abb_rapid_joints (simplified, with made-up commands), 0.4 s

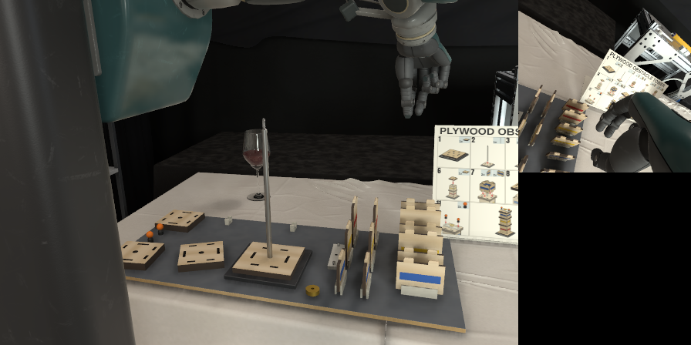R joints 89 81 -92 128 54 -72 70, 470 -290 376, 0 1 -100, 96 -27 -1, 22, tips 14 28 124, 23 65 125, 6 65 125, -10 40 66, -22 39 59. Torso joints 810. Base. Camera -337 -290 498, 90 33 -29, 33 -94 -5
MoveAbsJ [88.7,80.8,-92.2,128.4,53.5,-71.9,69.7], v10, fine, tool0;
g_MoveTo 22.2;
Set_thumb [14.5,27.7,123.8];
Set_index [23.4,65.1,125.1];
Set_middle [6.0,64.9,125.3];
Set_ring [-10.0,40.2,65.5];
Set_little [-21.6,39.3,59.2];
Set_torso [810.2];
Set_base [0.0,0.0,0.0];

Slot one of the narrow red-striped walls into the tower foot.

MoveAbsJ [88.2,77.9,-92.4,127.1,53.8,-70.6,64.7], v50, fine, tool0;
g_MoveTo 22.5;
Set_thumb [14.7,27.8,123.8];
Set_index [23.4,65.0,125.1];
Set_middle [6.0,65.0,125.3];
Set_ring [-10.0,40.6,65.3];
Set_little [-21.4,39.4,59.2];
Set_base [0.0,-0.2,0.0];
